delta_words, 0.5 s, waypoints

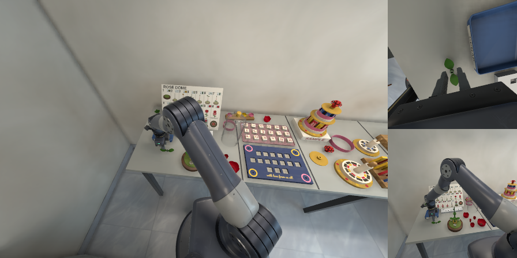R -188 722 463, -1 100 0, 7 0 100, 25. Base. Head 6 50. Camera 778, 0 77 64, 100 0 0

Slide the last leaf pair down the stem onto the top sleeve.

R left 2 down 3 near 5 cw 1 B500500500
